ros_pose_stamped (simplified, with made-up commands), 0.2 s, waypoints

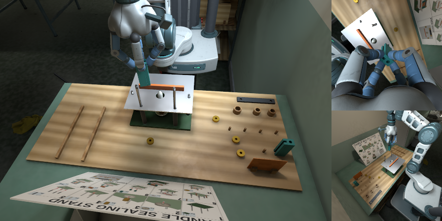R 506 -85 1174, 1 0 -100, 21 -98 0, 25, tips 0 -21 157, 18 0 157, 0 23 157, -18 0 157. Base. Camera 927 31 1500, -61 -9 -78, -7 100 -6
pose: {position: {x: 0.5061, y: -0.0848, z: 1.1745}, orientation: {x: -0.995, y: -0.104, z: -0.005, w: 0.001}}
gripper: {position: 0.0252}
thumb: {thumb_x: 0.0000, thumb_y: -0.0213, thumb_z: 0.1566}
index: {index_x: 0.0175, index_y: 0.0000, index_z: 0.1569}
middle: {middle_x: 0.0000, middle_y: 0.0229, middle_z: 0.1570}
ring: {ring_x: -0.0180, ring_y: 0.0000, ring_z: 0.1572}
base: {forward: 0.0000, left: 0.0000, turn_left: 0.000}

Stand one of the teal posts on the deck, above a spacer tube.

pose: {position: {x: 0.4905, y: -0.1196, z: 1.1736}, orientation: {x: -1.000, y: 0.028, z: 0.002, w: 0.000}}
gripper: {position: 0.0110}
thumb: {thumb_x: 0.0000, thumb_y: -0.0115, thumb_z: 0.1520}
index: {index_x: 0.0006, index_y: 0.0000, index_z: 0.1480}
middle: {middle_x: 0.0010, middle_y: 0.0051, middle_z: 0.1488}
ring: {ring_x: 0.0007, ring_y: 0.0000, ring_z: 0.1473}
base: {forward: -0.0002, left: 0.0000, turn_left: 0.000}
